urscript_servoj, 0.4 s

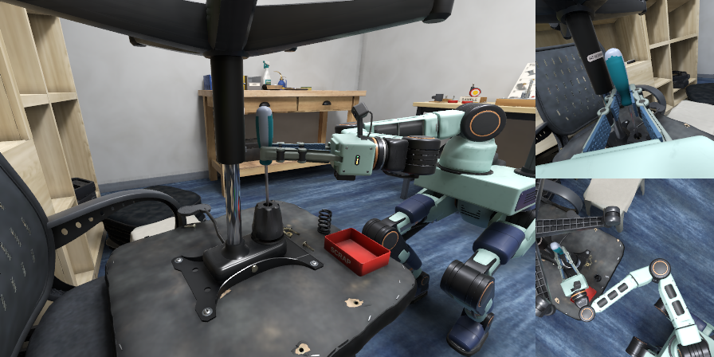R joints 42 99 92 113 -9 -102 84, 705 -36 772, 86 -51 1, -51 -86 1, 21. Torso joints 24. Base. Camera 942 390 886, -45 -83 -33, -88 47 0
servoj([0.7272, 1.7304, 1.6012, 1.9718, -0.1647, -1.7718, 1.4642])
rq_move(215)
set_torso([0.024])
set_base([0.000, 0.000, 0.0000])

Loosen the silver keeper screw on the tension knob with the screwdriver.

servoj([0.7968, 1.7373, 1.5846, 2.0333, -0.1623, -1.6816, 1.4753])
rq_move(255)
set_base([0.000, 0.000, 0.0001])
